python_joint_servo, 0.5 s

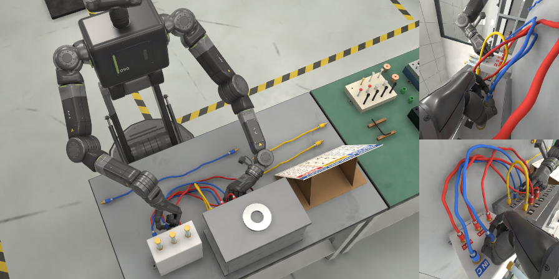R joints 59 14 -45 66 41 -70 -83, 664 -116 126, 69 -33 -65, -5 87 -50, 2, tips 20 35 105, 19 58 107, 7 45 63, -10 43 56, -22 42 51. L joints 52 22 -46 34 -39 56 40, 662 149 63, 67 -46 -59, 7 82 -57, 4, tips 20 -33 107, 18 -58 108, 7 -45 63, -10 -43 56, -22 -42 51. Torso joints 341. Base. Camera 1213 -183 1745, -45 19 -87, 41 91 -1
right.servo_j([1.032, 0.241, -0.792, 1.155, 0.721, -1.225, -1.450])
right.gripper.move(0.002)
right.move_thumb(0.020, 0.035, 0.105)
right.move_index(0.019, 0.058, 0.107)
right.move_middle(0.007, 0.045, 0.063)
right.move_ring(-0.010, 0.043, 0.056)
right.move_little(-0.022, 0.042, 0.051)
left.servo_j([0.912, 0.382, -0.806, 0.585, -0.681, 0.981, 0.703])
left.gripper.move(0.004)
left.move_thumb(0.020, -0.033, 0.107)
left.move_index(0.018, -0.058, 0.108)
left.move_middle(0.007, -0.045, 0.063)
left.move_ring(-0.010, -0.043, 0.056)
left.move_little(-0.022, -0.042, 0.051)
torso.move(0.341)
base.move(0.000, 0.000, 0.000)

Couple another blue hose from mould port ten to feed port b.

right.servo_j([1.027, 0.249, -0.790, 1.182, 0.717, -1.234, -1.436])
right.gripper.move(0.006)
right.move_thumb(0.020, 0.032, 0.106)
right.move_index(0.019, 0.060, 0.107)
right.move_ring(-0.011, 0.043, 0.055)
right.move_little(-0.021, 0.042, 0.051)
left.servo_j([0.874, 0.420, -0.805, 0.685, -0.680, 0.925, 0.733])
left.gripper.move(0.008)
left.move_thumb(0.018, -0.031, 0.106)
left.move_index(0.018, -0.063, 0.108)
left.move_middle(0.007, -0.044, 0.072)
left.move_ring(-0.010, -0.040, 0.066)
left.move_little(-0.021, -0.039, 0.059)
